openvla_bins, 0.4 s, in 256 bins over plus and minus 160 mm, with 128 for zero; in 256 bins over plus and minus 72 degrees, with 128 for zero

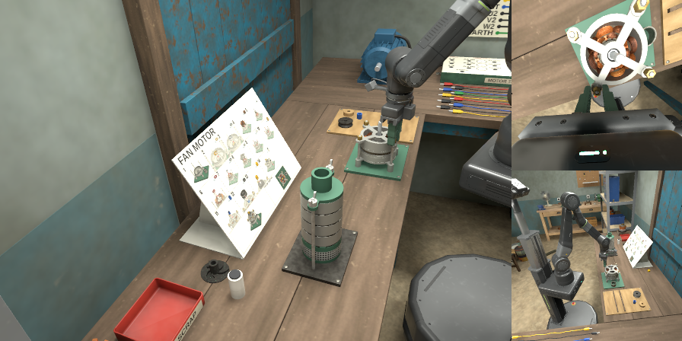R 401 -92 1158, 9 82 56, 64 -48 60, 21. Base. Camera 726, -9 -83 -56

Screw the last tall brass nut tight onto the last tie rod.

128 128 128 120 58 81 48 128 128 128
